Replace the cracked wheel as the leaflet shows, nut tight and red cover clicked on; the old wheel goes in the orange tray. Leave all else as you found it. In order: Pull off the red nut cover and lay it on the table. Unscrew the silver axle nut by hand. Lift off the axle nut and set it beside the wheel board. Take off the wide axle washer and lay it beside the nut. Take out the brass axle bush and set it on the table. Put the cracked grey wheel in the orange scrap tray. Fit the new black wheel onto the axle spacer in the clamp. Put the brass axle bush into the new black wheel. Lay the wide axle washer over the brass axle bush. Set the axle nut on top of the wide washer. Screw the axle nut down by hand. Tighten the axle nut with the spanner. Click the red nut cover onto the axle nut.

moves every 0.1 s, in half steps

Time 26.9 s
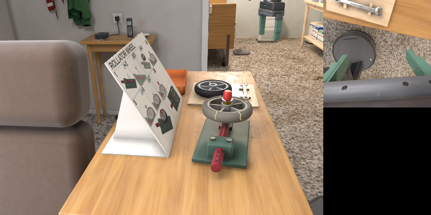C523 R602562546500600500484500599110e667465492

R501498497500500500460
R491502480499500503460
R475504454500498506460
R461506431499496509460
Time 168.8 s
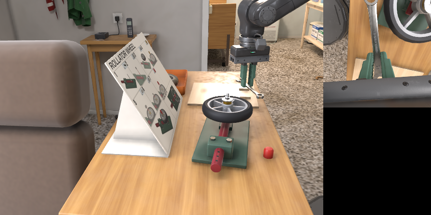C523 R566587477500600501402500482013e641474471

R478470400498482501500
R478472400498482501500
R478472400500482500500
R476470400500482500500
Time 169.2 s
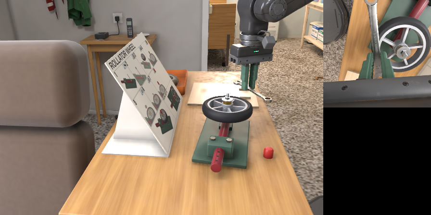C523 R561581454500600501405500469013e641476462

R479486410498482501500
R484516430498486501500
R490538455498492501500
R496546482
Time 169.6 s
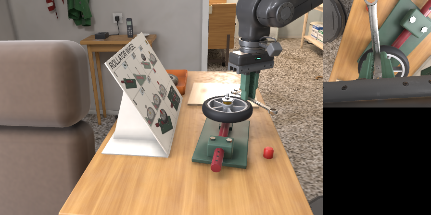C523 R557584438500600501409500459013e636480455

R501534497
R503514501500500500500
hold
hold
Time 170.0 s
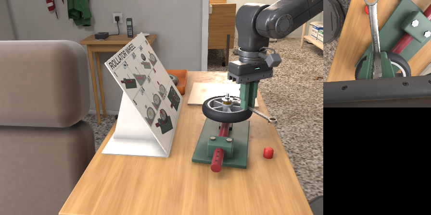C523 R557588438500600500409500459013e635481454

hold
hold
hold
R501498504
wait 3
R499498504
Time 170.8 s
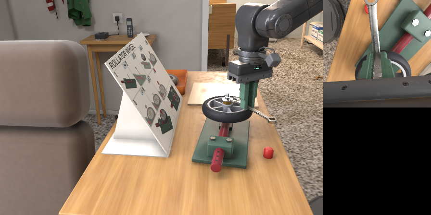C523 R557588438500600500409500459013e635481454

R497498509
R495498510
R495498510
R495498510
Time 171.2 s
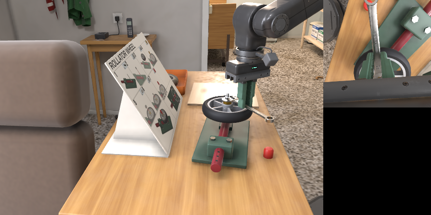C523 R555588440500600500409500459013e634482455

R494498508
R496498508
R496498508
hold
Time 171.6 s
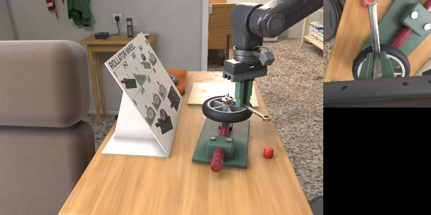C523 R554588441500600500409500459013e633482455

hold
hold
R498498507
R494498513
R490500509500508500500
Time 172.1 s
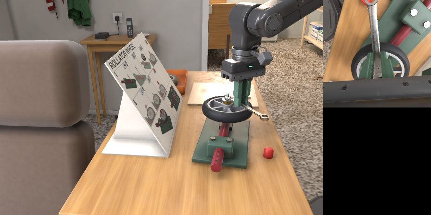C523 R553588443500600500409500458013e632483456

R492498502500516500500
R489498499500524500500
R487498498500532500500
R485498499500536500500
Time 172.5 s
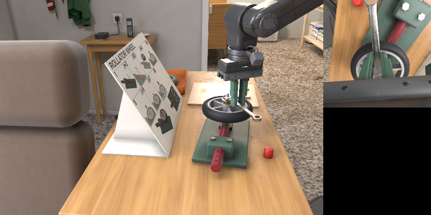C523 R551588442500600500404500474013e630484455

R485498499500536500500
R487500500501530502500
R490500501501522502500
R494500502501514502500
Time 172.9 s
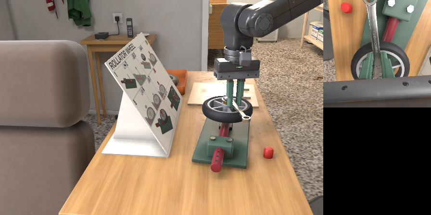C523 R548588442500600499400500492013e629485455

hold
hold
R499500503501500502500
R505500503501492502500
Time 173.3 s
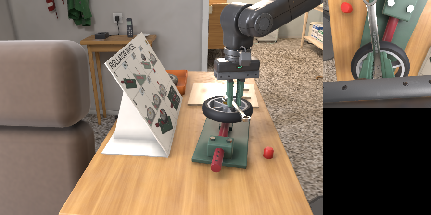C523 R549588442500600500400500491013e629485455

R509500495501488502500
R513498487500490500500
R514494479
R515488474
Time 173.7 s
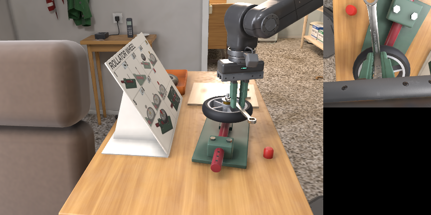C523 R551588438500600500401500485013e630484454

R512472479
R508456493
R511452520500502500500
R515460548500504500500
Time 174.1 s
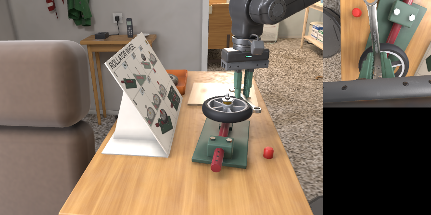C523 R553579439500600500401500486013e634481455

R524486574500508500500
R527514592500510500500
R530526600500510500500
R530526600500510500500
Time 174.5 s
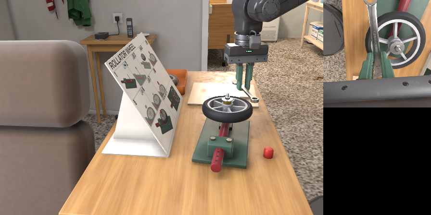C523 R559582459500600500400500493013e638477463

R530524600500510500500
R529526598500510500500
R529528598500510500500
R529526598502510499500
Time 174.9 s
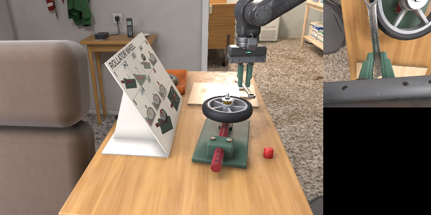C523 R565589481500600499400500501013e639475472

R529524598502508499500
R531526597500508500500
R529526598500510500500
R529526598502510499500
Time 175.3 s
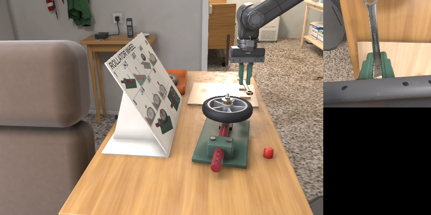C523 R571595503500600499400500508013e638476481

R529526598502510499500
R531526597503510501500
R531526595501510502500
R527528592500510500500
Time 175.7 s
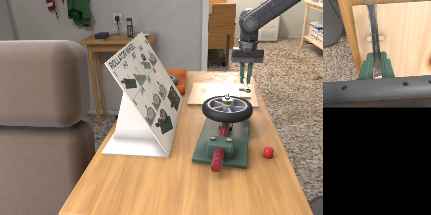C523 R577601524500600499401500516013e636478492

R523540570502508499500
R515550546
R509544520502502499500
R504530505
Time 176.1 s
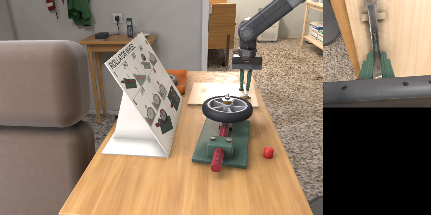C523 R579611533501600500402501519013e631483499

R501514497
hold
hold
R503500497498500501533
hold
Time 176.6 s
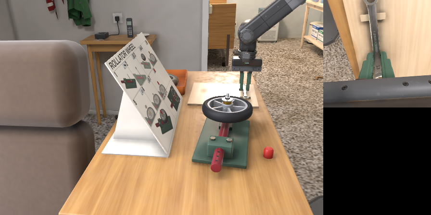C523 R579612533500600500402500519013e630483499

hold
hold
hold
hold
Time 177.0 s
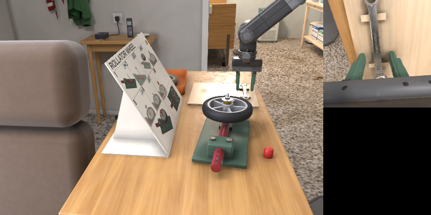C523 R579612533500600500402500519046e630484499

R501492497
R503464491501502502500
R505438475499504503500
R508448441496512506500
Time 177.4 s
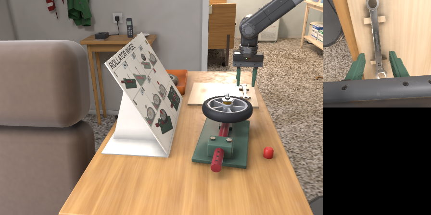C523 R580605531499600499402499520046e635480497

R512476406494520508500
R513490389493522511500
R513492389491522511500
R511494389489522512500
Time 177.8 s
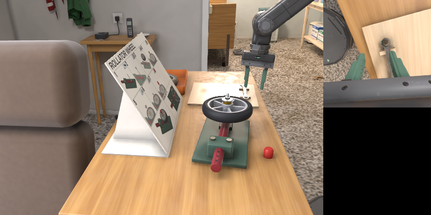C523 R582602509491600495407494536046e643474486

R508496388489522510500
R506496387489522510500
R501494386489522510500
R496494388488522508500
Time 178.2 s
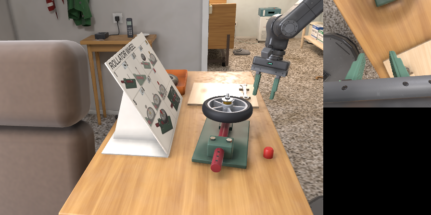C523 R583601484482598490415490552046e649470477

R489496388488522508500
R483496390486522509500
R481494388486522509500
R475494390486520509500
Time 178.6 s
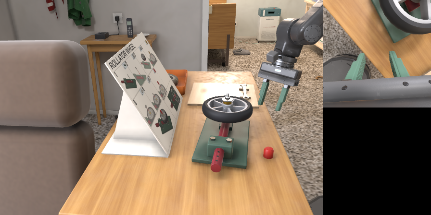C523 R580600459474595485426491566046e651470468

R469496390484520509500
R465496391483522507500
R464494394485520507500
R466496393483520507500
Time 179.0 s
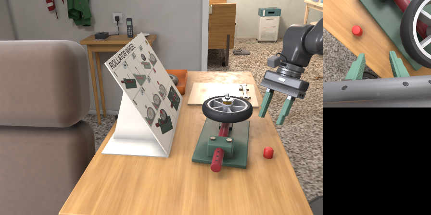C523 R573599436466592479438495578046e649473458

R466502400483518507500
R475524428489512506500
R487542460492508502500
R493532483
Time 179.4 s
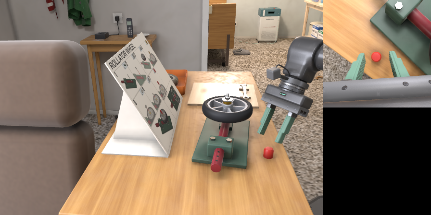C523 R568604419461589476446500584046e644478449

hold
hold
hold
R503522501
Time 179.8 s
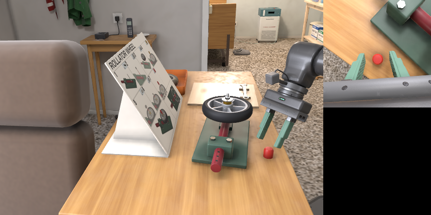C523 R567606419461589475447500585046e643479448

R504544501
R503542501
R503528503
R503514503
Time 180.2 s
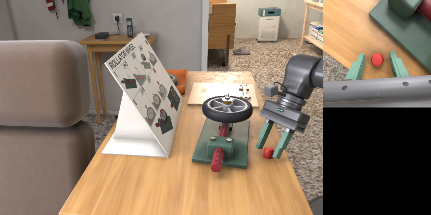C523 R567614419461589475447500584046e637483444

hold
hold
R501498502501500502460
R501500502501500502460
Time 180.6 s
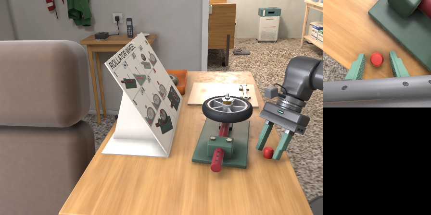C523 R567614419460588475447500585046e637483444

R503500501500500500460
hold
R503498501500500500460
hold
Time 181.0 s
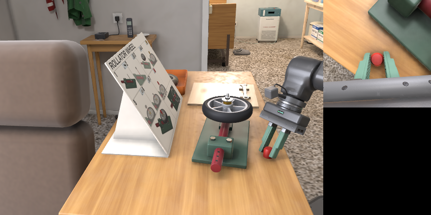C523 R567615419460588475447500585024e637483444

R503492501
R501468502
R496440508500502500500
R486420528500506500500
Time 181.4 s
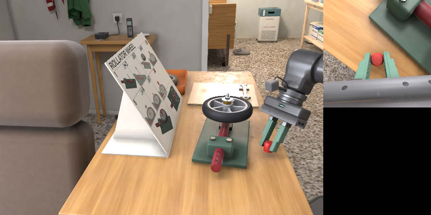C523 R567608419460588476447500585024e641480447

R474414548500510500500
R460418565500514500500
R455428575500518500500
R452434580500520500500
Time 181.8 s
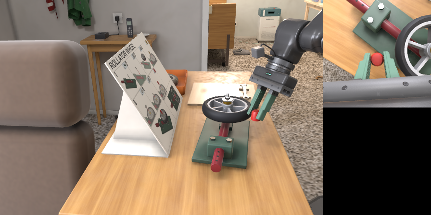C523 R559591433458588479456500590024e648473458

R452434580500520500500
R454436580500518500500
R456442577503518501500
R466478559503514501500
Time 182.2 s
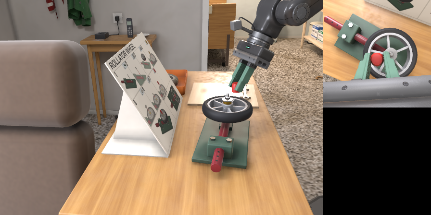C523 R548577450456589485469500595024e649471465

R480516536500510500500
R490522516
hold
R503498501501500502500
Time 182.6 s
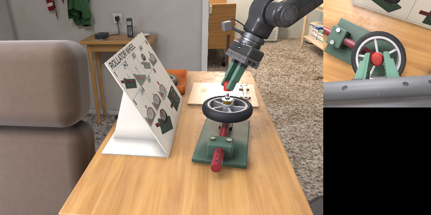C523 R545580455455589487473500596024e646473466

hold
hold
R502508499
R502520499
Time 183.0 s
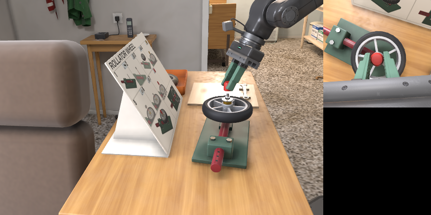C523 R545580455455588488473500596024e646473466

R502524499
R503524501
R503520501
R503516501
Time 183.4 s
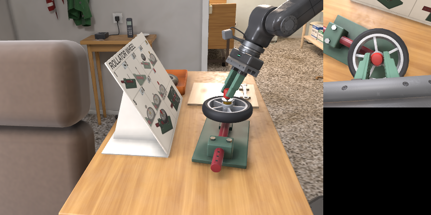C523 R545586455455588488473500596024e643474465

R502516499
R502518499
hold
R503516501
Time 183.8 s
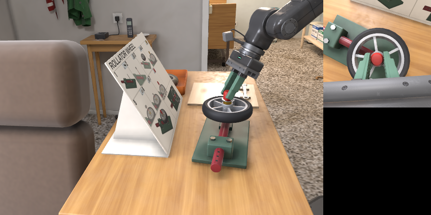C523 R545587455454588488473500596024e642475465

R503506501
R503496501
R503492501
R503490501
